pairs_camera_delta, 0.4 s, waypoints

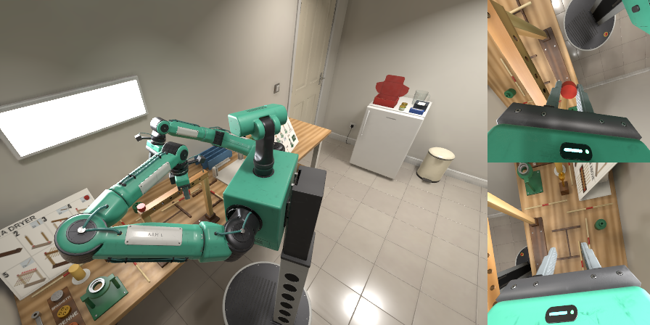R -446 20 1109, -26 93 27, -75 -37 54, 50. L -239 129 933, 4 79 61, 33 57 -76, 29. Base. Camera 1865, -2 -81 -59

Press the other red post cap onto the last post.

R: position x=+0 y=-1 z=+1 | L: position x=+31 y=-112 z=+91 rotation rx=-1.3 ry=-0.6 rz=+0.9 grip=-29 | base forward=+0 left=+0 turn_left=+0.0
